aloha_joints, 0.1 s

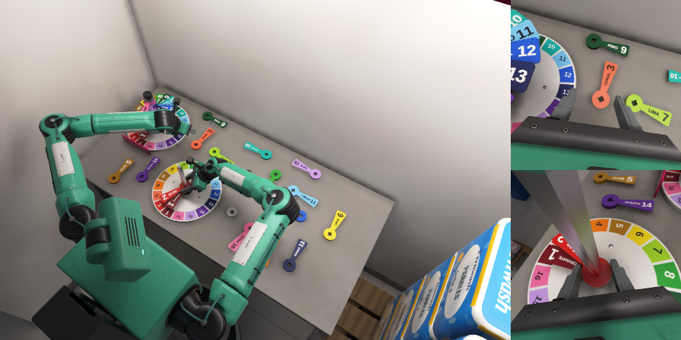R joints 95 -2 -116 82 -30 39 -77, 462 237 54, -40 60 -69, 83 56 0, 48. L joints 99 64 -105 108 -117 63 60, 658 385 126, 54 8 -84, 14 -99 -1, 64. Torso joints 622. Base. Camera 14 -452 1371, 43 31 -84, 58 -82 -1
[1.726, 1.117, -1.840, 1.881, -2.050, 1.103, 1.043, 0.58, 1.654, -0.033, -2.030, 1.432, -0.520, 0.682, -1.339, 0.44, 0.622, 0.000, 0.000, 0.000]

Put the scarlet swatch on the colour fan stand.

[1.649, 1.036, -1.846, 1.852, -2.167, 1.155, 1.302, 0.58, 1.651, -0.036, -2.031, 1.426, -0.520, 0.687, -1.339, 0.59, 0.622, 0.000, 0.000, 0.000]
